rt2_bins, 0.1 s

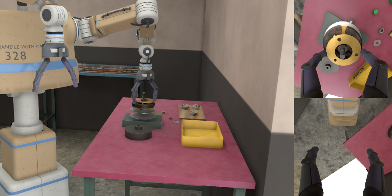R 284 7 280, 0 0 -100, 0 100 0, 126, tips 0 -74 146, 0 74 147. L 141 532 131, 0 0 -100, 26 96 0, 89, tips 0 55 146, 0 -51 146. Base. Camera 1329 -482 513, -73 64 -23, 65 76 3

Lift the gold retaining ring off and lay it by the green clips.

0 128 128 128 128 128 128 0 128 128 128 128 128 128 127 128 130 128 128 128 106 128 128 128 128 128 128 128 128 128
